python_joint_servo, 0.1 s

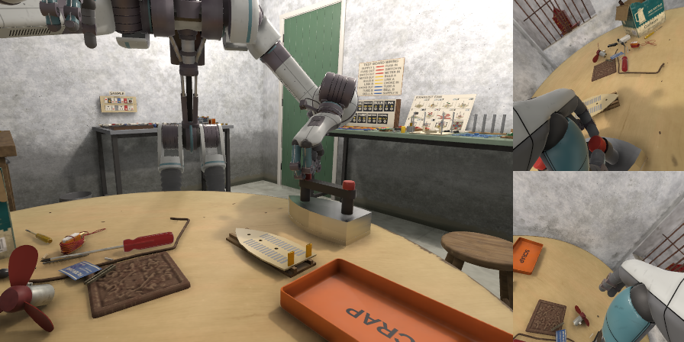R joints 81 58 -51 131 -127 93 -120, 613 -212 423, 0 0 -100, 100 0 0, 119, tips 21 -14 152, 30 130 154, 6 130 155. L joints 21 44 -11 117 59 -70 -24, 548 259 113, -2 0 -100, -64 77 1, 10, tips 24 -36 133, 26 -78 135, 9 -55 83. Torso joints 504. Base. Camera 1236 -54 291, -95 25 -21, 25 97 0
right.servo_j([1.408, 1.013, -0.895, 2.285, -2.211, 1.621, -2.089])
right.gripper.move(0.119)
right.move_thumb(0.021, -0.014, 0.152)
right.move_index(0.030, 0.130, 0.154)
right.move_middle(0.006, 0.130, 0.155)
left.servo_j([0.369, 0.761, -0.201, 2.040, 1.036, -1.220, -0.416])
left.gripper.move(0.010)
left.move_thumb(0.024, -0.036, 0.133)
left.move_index(0.026, -0.078, 0.135)
left.move_middle(0.009, -0.055, 0.083)
torso.move(0.504)
base.move(0.000, 0.000, 0.000)

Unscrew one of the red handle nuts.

right.servo_j([1.406, 1.014, -0.897, 2.284, -2.212, 1.620, -2.090])
left.servo_j([0.268, 0.633, -0.127, 2.155, 0.632, -1.257, 0.040])
left.gripper.move(0.000)
left.move_thumb(0.024, -0.041, 0.132)
left.move_index(0.027, -0.072, 0.133)
left.move_middle(0.009, -0.055, 0.080)
